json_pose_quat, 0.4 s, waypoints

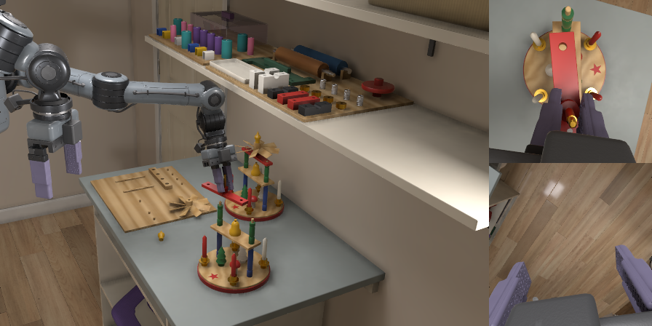R 540 -374 582, 0 0 -100, 0 -100 0, 94. L 689 274 277, 30 -29 -91, -69 -72 0, 21. Base. Camera 1068 -1207 1043, -19 89 -41, 97 23 4
{"right": {"position": [0.540, -0.374, 0.582], "rotation": [0.000, 1.000, 0.000, 0.000], "gripper": 0.094}, "left": {"position": [0.689, 0.274, 0.277], "rotation": [0.077, 0.907, -0.364, 0.199], "gripper": 0.021}, "base": [0.000, 0.000, 0.000]}

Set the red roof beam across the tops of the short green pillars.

{"right": {"position": [0.540, -0.374, 0.581]}, "left": {"position": [0.733, 0.241, 0.271], "rotation": [0.089, 0.895, -0.388, 0.204], "gripper": 0.017}}
